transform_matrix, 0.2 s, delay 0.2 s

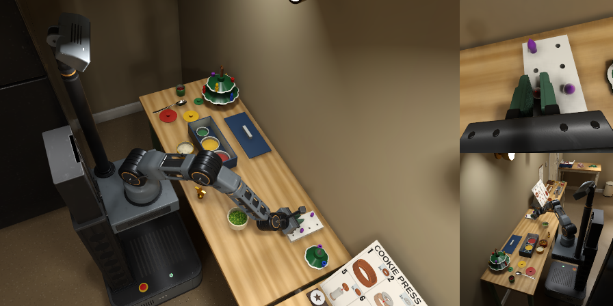R 595 -382 45, 83 -1 -56, -1 -100 -1, 14. Base. Camera -36 -858 1397, 31 53 -79, 90 -44 6
matrix: 0.563 -0.014 0.827 0.595 -0.012 -1.000 -0.008 -0.382 0.827 -0.005 -0.563 0.045; gripper: 0.014
base: 0.000 0.000 0.000

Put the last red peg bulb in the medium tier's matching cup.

matrix: 0.566 -0.009 0.824 0.595 -0.010 -1.000 -0.004 -0.379 0.824 -0.006 -0.567 0.066; gripper: 0.009
